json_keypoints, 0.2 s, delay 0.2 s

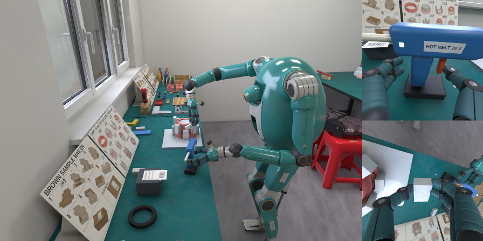R 478 -95 167, -3 42 -91, -30 86 40, 32, tips 0 -25 145, 12 26 147, -12 23 147. L 502 173 86, 94 -23 -27, -23 -97 0, 78, tips 0 48 145, 12 -47 146, -12 -47 147. Base. Camera 544 1273 761, 0 -92 -39, -100 1 -4
{"right": {"points": [482.0, -145.0, 276.2, 486.2, -117.8, 156.5, 470.4, -72.6, 177.7], "thumb": [0.0, -25.2, 144.9], "index": [11.5, 26.0, 146.8], "middle": [-11.5, 22.7, 147.0]}, "left": {"points": [389.1, 200.5, 117.4, 490.1, 125.7, 85.7, 513.0, 221.1, 85.3], "thumb": [0.0, 48.2, 145.5], "index": [11.5, -47.2, 146.4], "middle": [-11.5, -46.8, 146.6]}, "base": [0.0, 0.0, 0.000]}

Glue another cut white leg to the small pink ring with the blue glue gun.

{"right": {"points": [491.8, -203.3, 262.8, 486.5, -139.5, 159.6, 498.7, -112.6, 182.3], "thumb": [0.0, -18.6, 142.9], "index": [11.5, 23.7, 146.5], "middle": [-11.5, 14.0, 144.8]}, "left": {"points": [389.2, 200.8, 117.4, 490.7, 127.7, 85.6, 512.7, 219.9, 85.3], "thumb": [0.0, 45.7, 145.5], "index": [11.5, -47.0, 146.6], "middle": [-11.5, -47.3, 146.7]}, "base": [0.1, 0.0, 0.000]}
